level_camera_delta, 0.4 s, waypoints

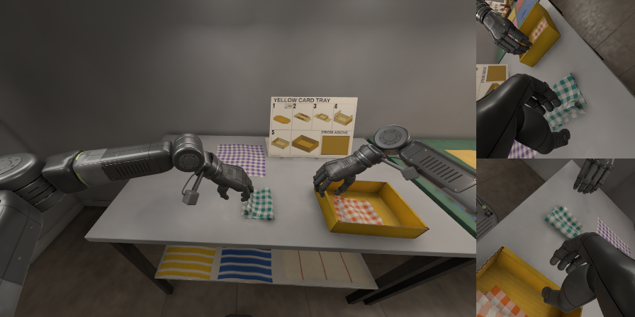R 308 424 348, 0 100 0, -100 0 0, 36, tips 15 21 124, 21 72 125, 4 72 125, -13 73 121, -28 75 110. L -12 412 321, 0 98 21, -100 0 1, 38, tips 15 -20 124, 21 -73 125, 4 -73 126, -13 -73 122, -28 -76 109. Base. Head 2 34. Camera 1355, 0 62 78, 100 0 0

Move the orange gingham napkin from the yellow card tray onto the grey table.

R490452504500500500499t500500500i500499499m500500500r500500500l500500500 L500500500500500500501t500500500i500500500m500500500r500500501l500500500 E499500
